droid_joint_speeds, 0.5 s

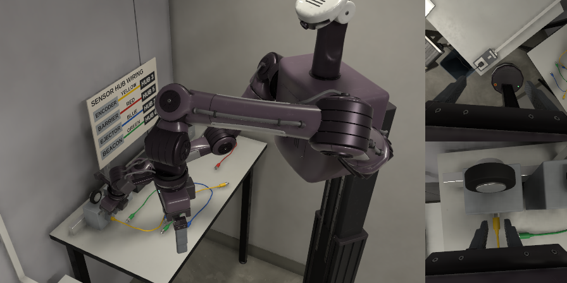R joints 31 9 -10 50 5 -67 46, 646 -321 62, 24 -24 -94, -71 -70 0, 30. L joints 138 30 -129 86 -84 41 133, 528 228 500, 0 0 -100, 0 -100 0, 110. Torso joints 926. Base. Camera 652 844 1146, -26 -78 -57, -95 32 0

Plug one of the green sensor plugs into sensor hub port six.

[-0.25, 0.07, 0.22, 0.45, -0.43, -0.07, -0.35, 0.73, 0.00, 0.00, 0.00, -0.01, 0.00, 0.00, 0.00, 0.00, 0.000, 0.000, 0.000, 0.000]
